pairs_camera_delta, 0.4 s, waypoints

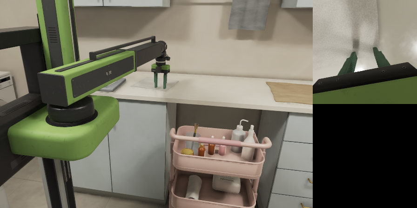R 26 -117 1590, -1 93 37, 92 15 -37, 50. Camera 1408, 1 -93 -37

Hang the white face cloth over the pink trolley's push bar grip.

position x=+0 y=+10 z=+4
